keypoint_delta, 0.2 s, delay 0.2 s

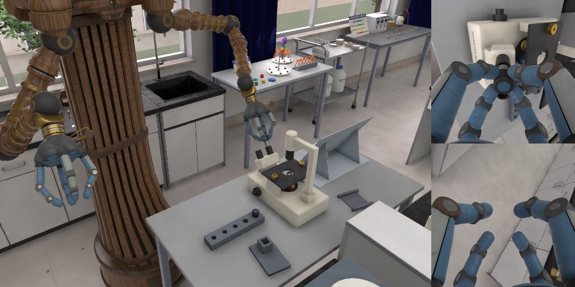R -405 604 715, 34 71 -62, -82 -10 -56, 50, tips 0 -35 179, 35 0 179, 0 35 179, -35 0 179. L 228 833 1422, 33 82 -47, 91 -41 -8, 25, tips 0 23 178, 22 0 179, 0 -22 178, -23 0 179. Base. Camera 1073, -1 52 85, 100 2 0

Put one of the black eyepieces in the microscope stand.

R499500500497499498504500504t500500500i500500500m500500500r500500501 L503508495486506501513494498t500488494i482501490m500515492r517500491 B500500500
